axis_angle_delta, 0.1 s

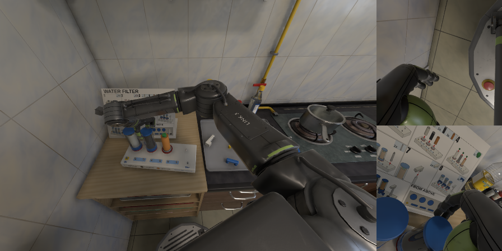R 550 -20 999, 1 -2 -100, 72 -69 2, 56, tips 14 10 124, 24 80 126, 7 81 125, -10 42 56, -22 41 51. L 28 258 487, -76 -24 -61, -39 -59 71, 96, tips 15 12 123, 21 -106 124, 4 -106 125, -13 -107 122, -28 -104 102. Base. Head -25 45. Camera 97 -32 1444, 64 -30 -71, -42 -91 0

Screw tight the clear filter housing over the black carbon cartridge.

right position: -0.2 0.0 -0.1; rotation: -0.01 0.03 1.00 26.0; gripper: 6.1; thumb: 0.0 -0.2 0.0; index: 0.0 0.4 0.0; middle: 0.0 0.3 0.0; ring: 0.0 -0.2 0.6; little: 0.0 -0.2 0.5
left position: 0.0 0.0 0.0; rotation: 1.00 -0.03 -0.04 0.1
base: 0.0 0.0 0.0
head: 0.1 0.0
